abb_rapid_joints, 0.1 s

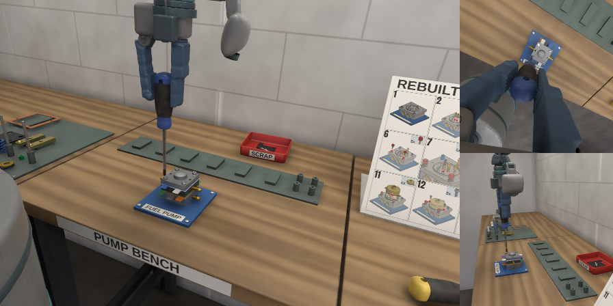R joints 22 12 126 2 42 147, 406 -143 221, 0 3 -100, 16 -99 -3, 31. Torso joints 291. Base. Camera -52 -417 372, 85 30 -43, 36 -93 7
MoveAbsJ [21.7,12.5,126.2,2.1,42.1,147.4], vmax, fine, tool0;
g_MoveTo 30.8;
Set_torso [290.6];
Set_base [0.0,0.0,0.0];

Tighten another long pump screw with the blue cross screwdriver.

MoveAbsJ [21.8,12.1,127.5,1.1,40.4,166.1], vmax, fine, tool0;
g_MoveTo 22.5;
Set_base [0.0,-0.1,0.0];
